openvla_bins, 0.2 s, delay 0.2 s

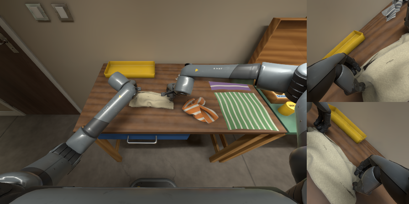R 103 -28 719, 0 61 79, -12 -79 60, 21, tips 17 29 123, 25 66 125, 6 66 125, -14 65 121. L -126 -51 737, 1 61 79, -10 79 -61, 34, tips 17 -22 124, 26 -73 125, 6 -72 124, -15 -73 121. Base. Head 0 52. Camera 1416, 0 -62 -79

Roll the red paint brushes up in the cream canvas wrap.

127 134 124 127 124 123 63 128 127 128 128 128 128 128 128 128 128 128 128 126 137 121 127 125 125 101 128 128 128 128 128 128 128 128 128 128 128 128 128 128 128 128 128
